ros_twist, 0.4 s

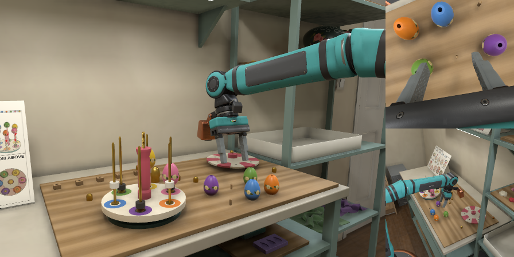R 501 284 104, -33 -7 -94, -23 97 1, 64. Base. Camera -261 583 318, 96 -22 -16, -22 -98 1

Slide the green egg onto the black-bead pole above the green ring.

twist: {linear: {x: 0.034, y: -0.091, z: -0.008}, angular: {x: 0.00, y: 0.01, z: 0.59}}
gripper: {position: 0.064}
cmd_vel: {linear: {x: 0.000, y: 0.000}, angular: {z: 0.000}}
